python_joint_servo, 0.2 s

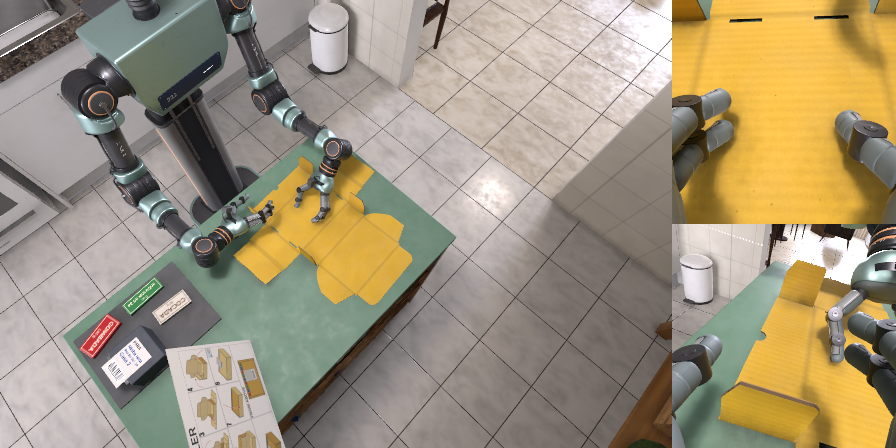R joints 5 13 88 89 -99 -14, 412 -92 92, -14 96 -24, 94 20 27, 85, tips 0 -52 146, 12 50 147, -12 50 147. L joints 19 -7 76 43 -90 0, 528 10 22, 5 -76 -65, -100 2 -10, 70, tips 0 44 145, 12 -43 147, -12 -43 146. Torso joints 795. Base. Camera 1003 -370 1251, -27 30 -91, 76 65 -1
right.servo_j([0.095, 0.221, 1.543, 1.553, -1.730, -0.248])
right.gripper.move(0.085)
right.move_thumb(0.000, -0.052, 0.146)
right.move_index(0.012, 0.050, 0.147)
right.move_middle(-0.012, 0.050, 0.147)
left.servo_j([0.334, -0.117, 1.327, 0.747, -1.564, 0.004])
left.gripper.move(0.070)
left.move_thumb(0.000, 0.044, 0.145)
left.move_index(0.012, -0.043, 0.147)
left.move_middle(-0.012, -0.043, 0.146)
torso.move(0.795)
base.move(0.000, 0.000, 0.000)

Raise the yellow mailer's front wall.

right.servo_j([0.102, 0.203, 1.443, 1.521, -1.727, -0.337])
right.move_index(0.012, 0.051, 0.147)
right.move_middle(-0.012, 0.051, 0.147)
left.servo_j([0.318, -0.121, 1.307, 0.720, -1.523, -0.030])
left.gripper.move(0.072)
left.move_thumb(0.000, 0.044, 0.146)
left.move_middle(-0.012, -0.046, 0.147)
torso.move(0.794)
